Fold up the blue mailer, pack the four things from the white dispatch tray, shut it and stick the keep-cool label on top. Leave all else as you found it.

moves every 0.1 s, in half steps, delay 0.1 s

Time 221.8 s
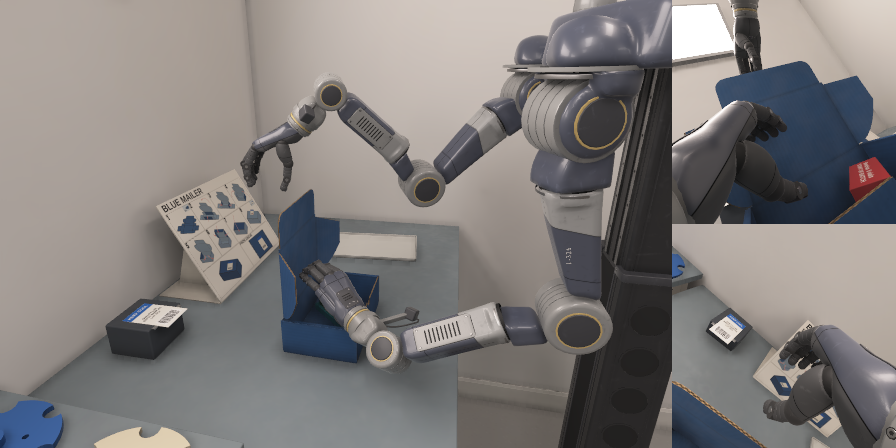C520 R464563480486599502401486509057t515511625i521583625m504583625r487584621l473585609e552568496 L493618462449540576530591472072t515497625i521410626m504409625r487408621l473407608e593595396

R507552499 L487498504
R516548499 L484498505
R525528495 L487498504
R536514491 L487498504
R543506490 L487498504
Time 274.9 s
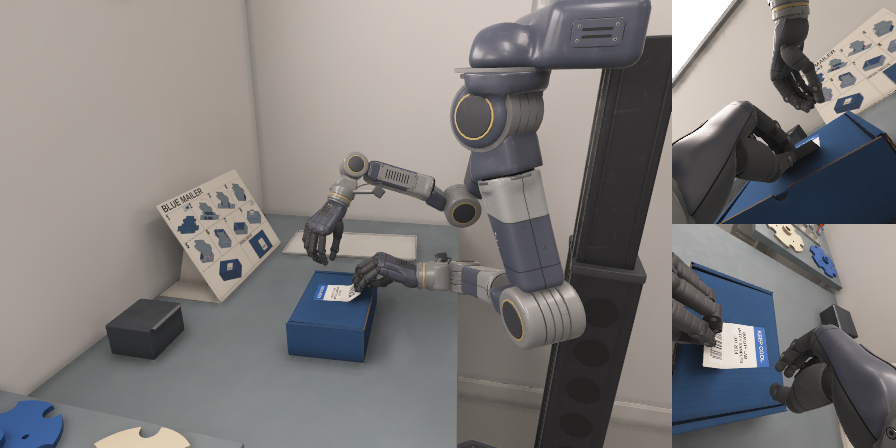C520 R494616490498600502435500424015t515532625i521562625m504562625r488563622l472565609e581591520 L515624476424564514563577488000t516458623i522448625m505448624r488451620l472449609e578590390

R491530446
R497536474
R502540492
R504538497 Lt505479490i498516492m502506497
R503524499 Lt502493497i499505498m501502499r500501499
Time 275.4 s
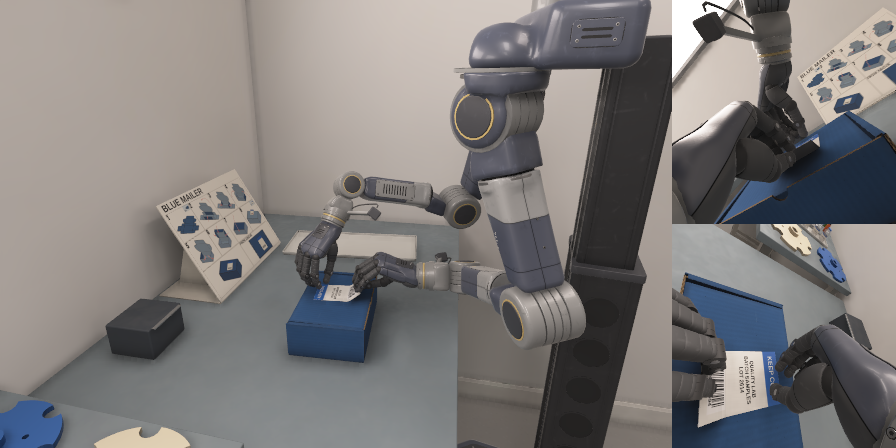C520 R492626480498600502434500424015t515532625i521562625m504562625r488563622l472565609e581591518 L515624476424564514563577488000t516458623i522449625m503448624r488451620l472449609e578590390

Lt500501500i500499500m500499500r500499500l500499500
Ri501501501 Lt500502500i501498500m499498500r500498500l500497500
Lt500503500i501496500m499496500r500496500l500496500
Rt500499500 Lt500504500i500496500m499496500r500495500l500495500
Ri500502501 Lt499513501i500489501m500489501r500490500l500486500
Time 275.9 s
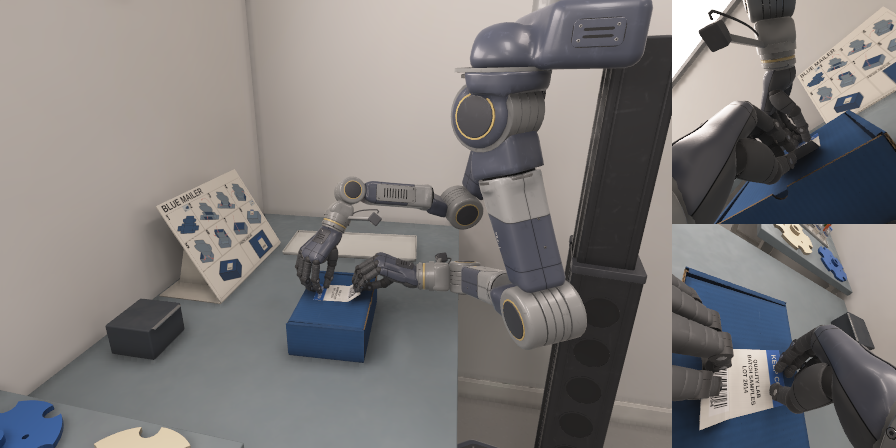C520 R492626480497600502434499424015t516532625i521561625m504562625r488563622l472565609e581591518 L514624476425564514563577488000t516461623i522446625m503445624r488448620l472446609e578590390

Lt499515501i499490501m501490501r500491501l500488500
Rt499500500i500503501 Lt498514500r500490501
Lt498509500r500492501l500496500
Li500499500
Ri500504501 Lt498505500i500499500
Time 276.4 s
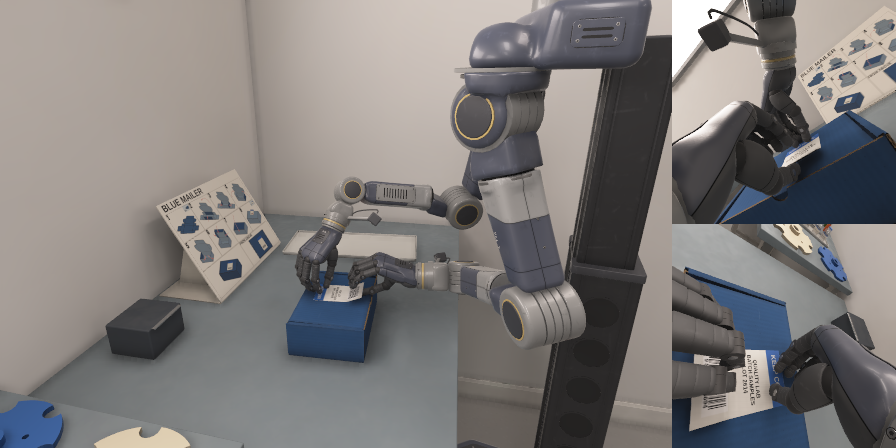C520 R492626480497600502435499424015t516531624i521561625m504562625r488563622l472565609e581591518 L514624476424564514563577488024t516474624i521435626m503435625r488435621l472433609e578590390

L509498496t498506500i500498500m501498500r500498500l500498500
Rt498500499 L535496484499500497500t497506500
Ri500504501 L561490468500500496500e527480464
Ri500505501 L546478440498502490500t497504501
Ri500504501 L513466417496502485500t498506500i500495499m500495500r500495500l500494500
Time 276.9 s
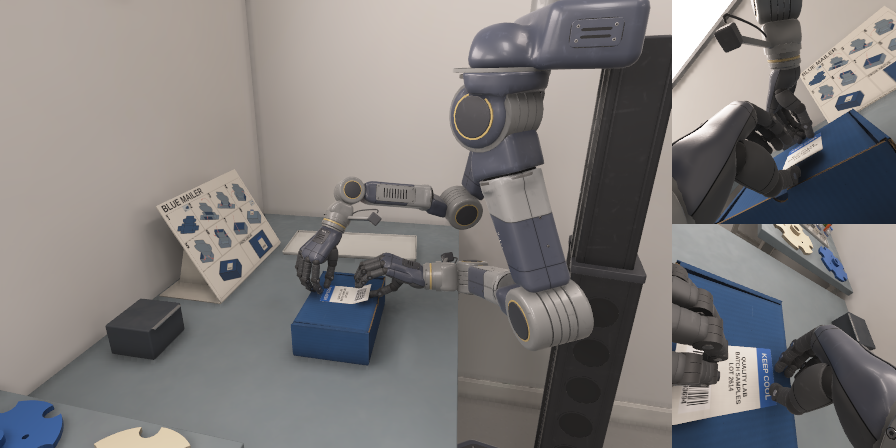C520 R492626480497600501435499424015t516532624i521561625m504562625r488563622l472565609e581591518 L521622471426566514565575488031t514479624i521433626m504433625r487432621l472431609e583586382

Rt498499501 L479466409495502479500t501500500
Rt501499501 L460472411495504475500i500495500
Rt501500501 L452476413495506470500t502497500
Rt501502500i500500501m500499500 L449478414493508470500
Rt502507498i500497499m500498499 L451478419494508472500
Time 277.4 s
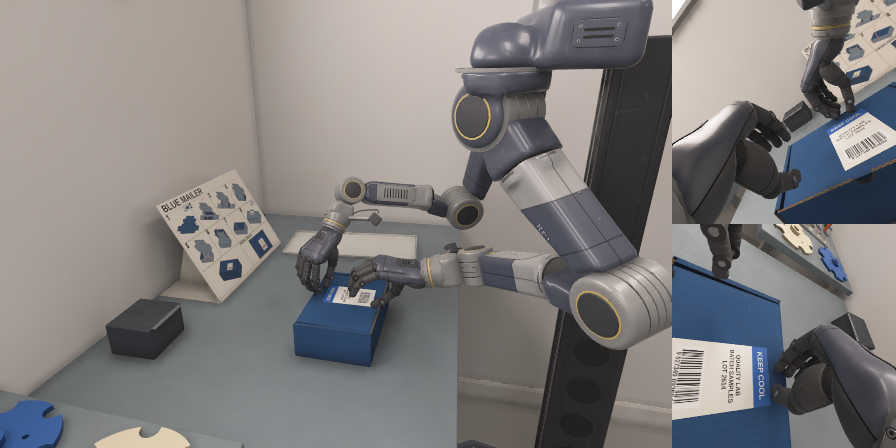C520 R492626480497600502435499424015t514532624i521562625m504562625r488563622l472565609e581591518 L515616449442580513578559482037t514480624i521427625m504428625r487427621l472425609e591570366

R504510502t502508498i500496499 L454480428495506475500e497452461
R516510499t501504499i500498499 L466484452496504482500e483470467
R538508496t500495502i500502501m500501501 L487492482
R554508496i500504501
R559506494t500492502
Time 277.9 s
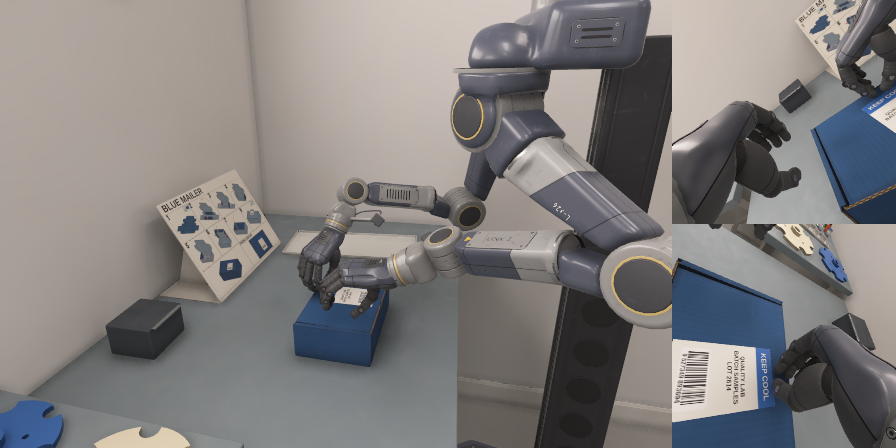C520 R496627479496600502434499425008t515538623i521559625m504561625r488563622l472565609e587593517 L504612433459591512587542475036t515479624i521427625m504428625r487427621l472425609e592559357

R560508492t500492502i500504501 L504500500500500500500
R557508493t500491502
R555508492i501502501
R555508492t500492502
R544508493t501492501
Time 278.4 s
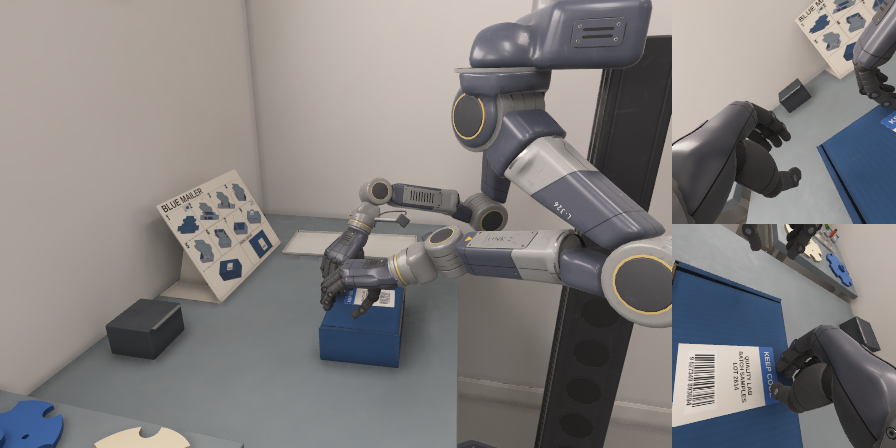C520 R509626477496600502434499425014t515533624i521563626m504562625r488563622l472565609e600596514 L505612433459591512587542475036t515479624i521427625m504428625r487427621l472425609e592559357

R525510499
Ri500501500
hold
R506510501i500499500
hold
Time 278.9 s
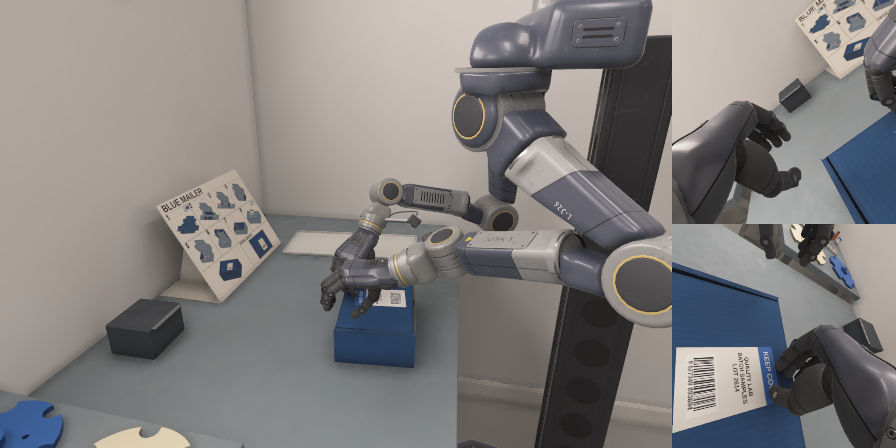C520 R513626476496600502434499425018t515530624i521564626m504562625r488563622l472565609e602596513 L505612433459591512587542475036t515479624i521427625m504428625r487427621l472425609e592559357

Rt501499501m500499500r500497500l500496500
Rt501506499i500496499m500498499r500494500l500494500 L501500503
Rt501511497i500494498m500497499
Rt501509497i500495498m500498499
Rt500503499i500496499 L502498501
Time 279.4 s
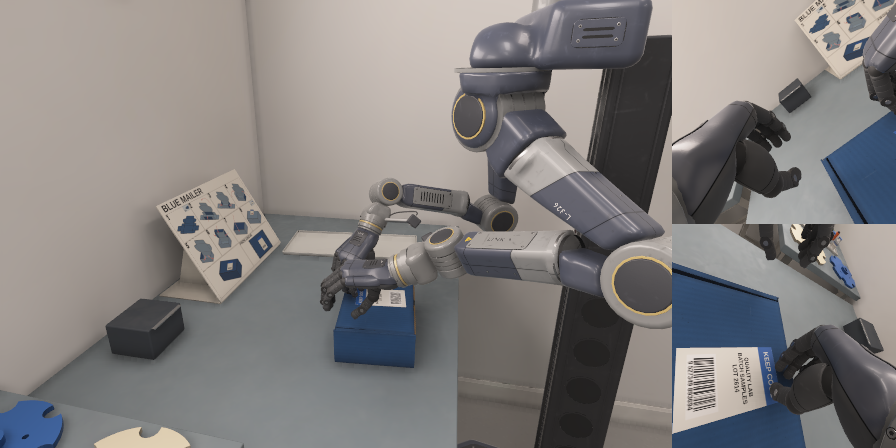C520 R513627476496600502434499425008t516537622i521562625m504559625r488557622l472559609e602596513 L505612433459591512587542475036t515479624i521427625m504428625r487427621l472425609e592560357

Rt499494502i500500501m500503501r500506500l500505500
L504500506497502496500t500495500i500505500m500505500r500505500l500505500
L508512529490514484500
Ri501501500 L512522551482526469500i500505500
L516528562479532461500t500496500i500505500m500504500r500504500l500504500e360542495
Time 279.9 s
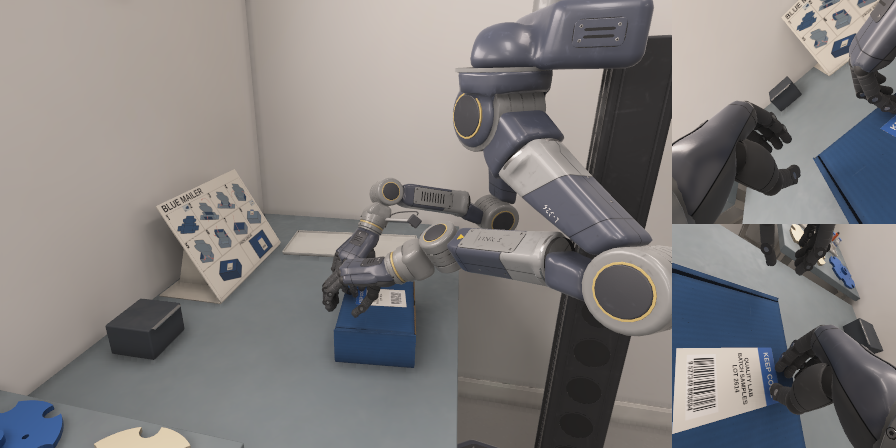C520 R513626476496600501434498425015t515532624i520563626m504562625r487563622l472564609e602596513 L506614437468594509588533467028t515475624i521431625m504432625r487431621l472429609e586561355

L518530563479532461500t500501500i500501500m499500500e369548517
L517532547483524471500t501492498i500505498m500502499e415540527
Ri501499500 L514534530490514484500t500498500i500501500m500501500e459526524
L509538513497506492500t500492498i500505499m500503499e485512513
R508508497501498498500t499499501i500499500 L503538504t501485495i500509498m500505499
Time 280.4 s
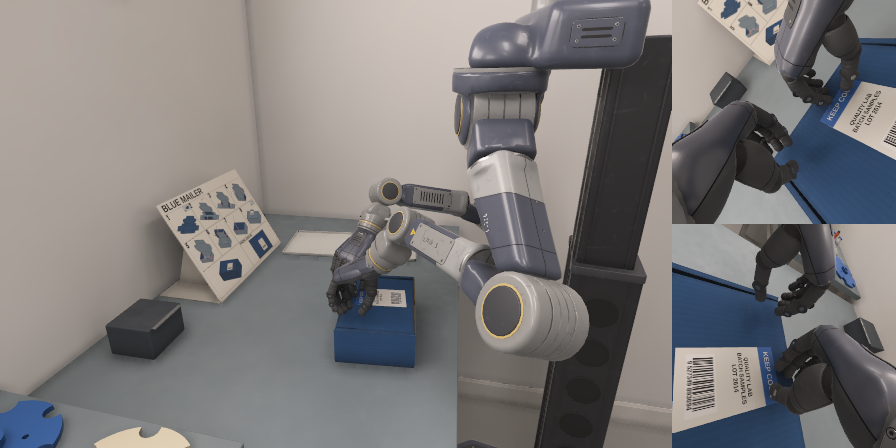C520 R513626476496600502434499425015t516532624i521563626m504562625r487563622l472564609e602596513 L511625449495600499584503445018t516469623i521436625m504435625r487435621l472432609e558572359

R515510483501494498500 L502524501500500500500t500502501i500499501m500499501
R527510469501492498500 L503508499t500497500i500501500m500501500
R543510468501492498500t501500500 Lt499510503i500492502m500497501
R553510475 Lt500508502i500491502m500498501
R555508485499498497500t506500500 Lt500510502i500491502m500498501
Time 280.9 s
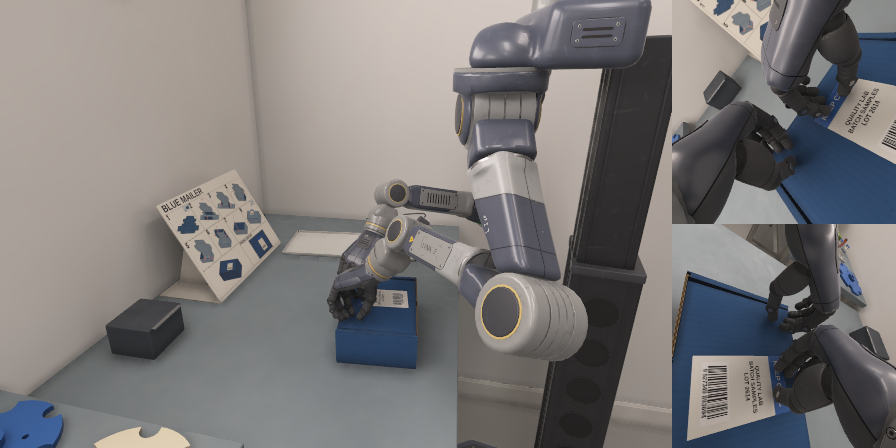C520 R520627470496600503438500422015t511532624i521561625m504562625r487563622l472564609e606596512 L511627449495600500583504445011t515464622i521440624m504436624r487435621l472432609e559572360

R557508493t505499500 Lt500511503i500491503
R557508497i500501500 Lt499511503i501491502m500498501
R556506499 Lt499511503i501491502m500498501
R552504504 Lm500500501
R543504513t500499500 Lt499511502m500501500
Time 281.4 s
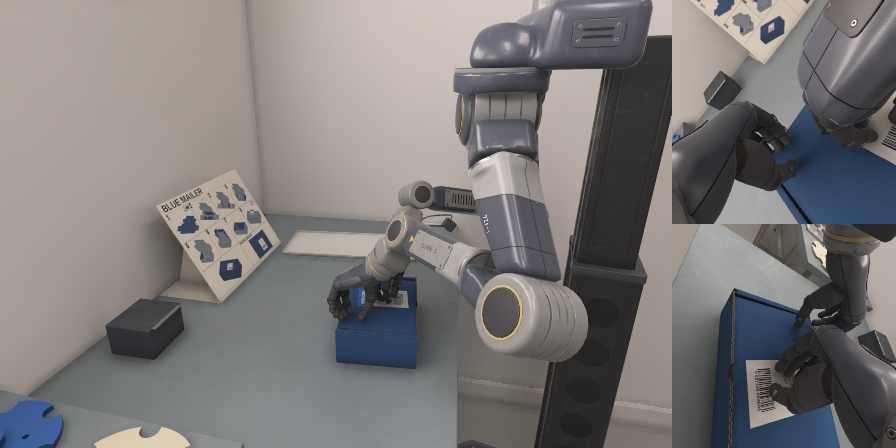C520 R534627469497600502438499422015t516532624i521562625m504562625r487563622l472564609e621595508 L511626450495600500583504445019t515468624i521434625m504434626r487435621l472432609e559573360

R527504527
R512504538t499500500 Lt500511502i500496501
R496504538 Lt500512502i500497501
R480504530
R462504521 Lt500512502i500498501
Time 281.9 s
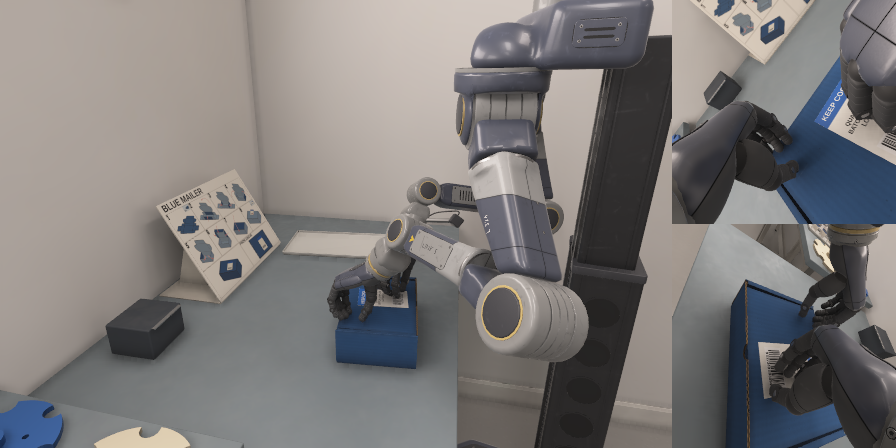C520 R536627476497600501438499421016t515531624i521561625m504562625r487563622l472564609e624594506 L511626450495600500583504445021t515470624i521433626m504435626r487435621l472432609e559573360

R451504513
R445504508i500501501 Li500499500
R443504507i500502501 Li500499500
R445504508 Lt499511501
R450506506i500505502m500502501 Li500501500
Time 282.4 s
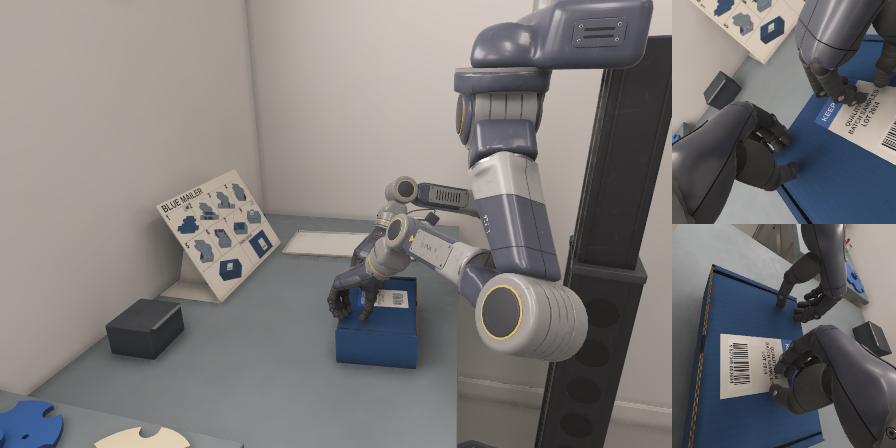C520 R522627478497600502438500421014t516531624i521559625m504561625r487563622l472564609e609596511 L511626450495600500583504445022t515471625i521433626m504435626r487435621l472432609e558573360

R469506504i500506502
R487506503t499501500m500503501
Rt499501500i500508502 Li500501500
Lt500509501
R501502503t499496500i500513502m500507501r500504500l500504500 L503506495i500502499
R504472509502504501500t499486500i500523501m500513500r500510500l500512500 L503478490
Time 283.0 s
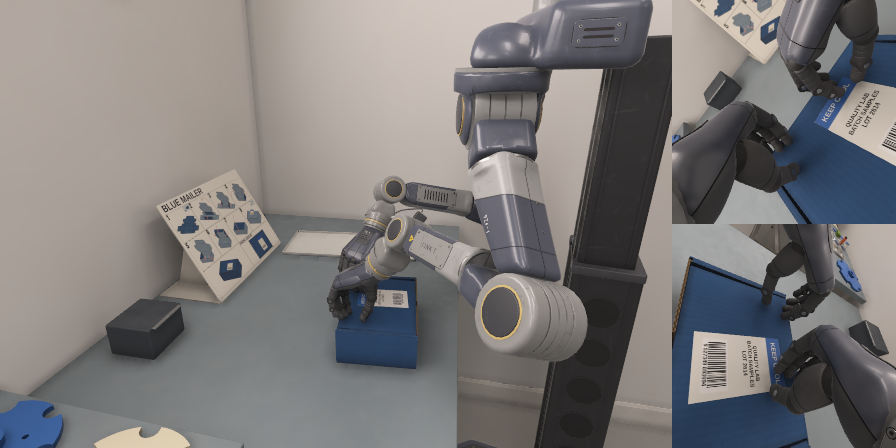C520 R517626479497600502438500421014t515532624i521559625m504562625r487563622l472564609e605596512 L511626450495600500583504445023t515473625i521434626m504435626r487435621l472432609e559573360

R508438520500508500500t500479500i499528500m500519500r500516500l500518501 L499448484t500511500i500497499m500495500r500496500l500496500e495480484
R516436548499518502500t501478500i500522498m500518500r500521500l500519500 L486440470503496504500t500508499i500487500m500487500r500489500l500488500e502470474
R522456576496530503500i500510499m500515500l501512500 L471452454504492506500t500512499i500479500m500479500r500482500l499480500e515462470
R527468589496534503500i501502500m500508500r500510500 L461462445504488506500t500511499i500481500m500481499r500485501l500482499e523458467
R525470593496536503500 L454468441505486507500t500508500r500487500l501490499e537466476
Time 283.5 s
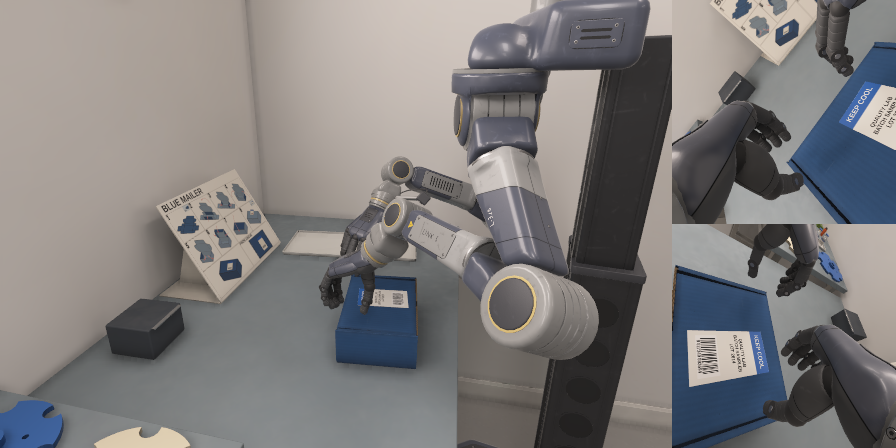C520 R521614491496600501425497433066t515507624i521590625m504586626r487586622l472587610e611596509 L506614441493600501586507449054t515489625i521420625m504420626r487421622l471416610e561564353

R525472593497536501500l500503499 L453472438506486505500l501497499e557486493
R525472593497534501500i500499500 L451472437504486504500m500499500l501499500e568506507
R525472593496534503500 L453470438504486506500l500499500e562514520
R524472595496536503500 L453470438504486506500r500499500e546514516
R525472593496536503500 L453470438505486507500e532512516
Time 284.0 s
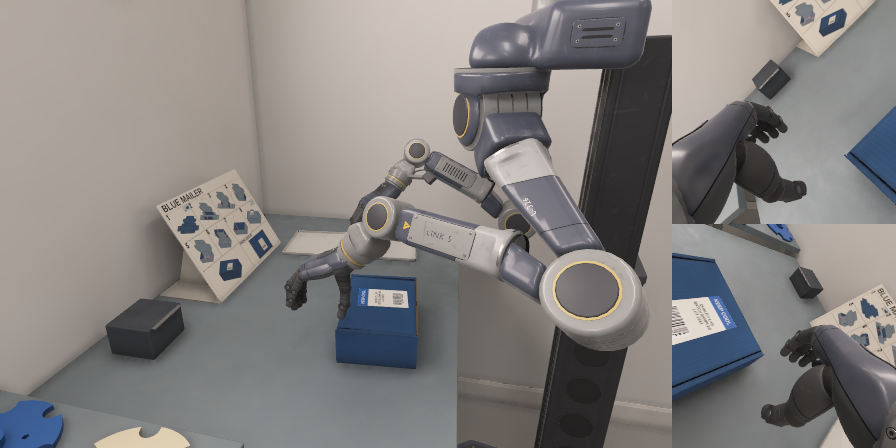C520 R527606517493600499408493462068t515505624i521588625m504588626r487588622l473590609e614595505 L491606424487599504591513461068t515495625i521412625m504412625r487412622l472409609e576564354

R522474585496532503500 L457474443504488506500e518504504
R514484552499520502500 L476484463502492505500e506498501
R504494518 L493494487e503500499
R502500501501500498500 L500498500500500500500e499502502
hold
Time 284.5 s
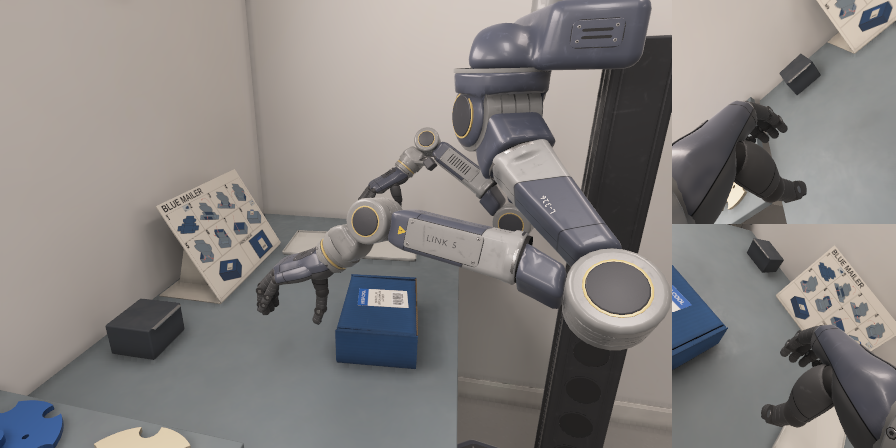C520 R531601531491600498402491481068t515505624i521588625m504588626r487588622l473590609e612596505 L483602414483598506593518468068t515495625i521412625m504412625r487411622l472409609e578565355

hold
hold
hold
hold
hold
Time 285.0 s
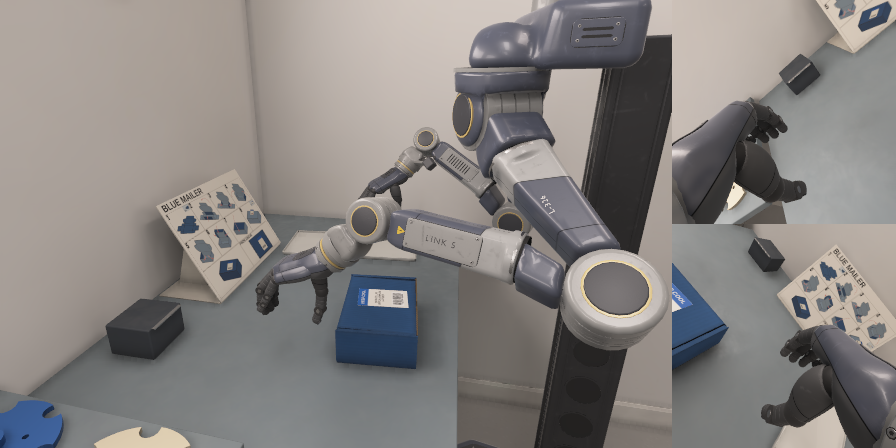C520 R531602531492600498402492481068t515505624i521588625m504588626r487588622l473590609e612596505 L483602415484599506593517468068t515495625i521412625m504412625r487411622l472409609e578565355

hold
hold
hold
hold
hold
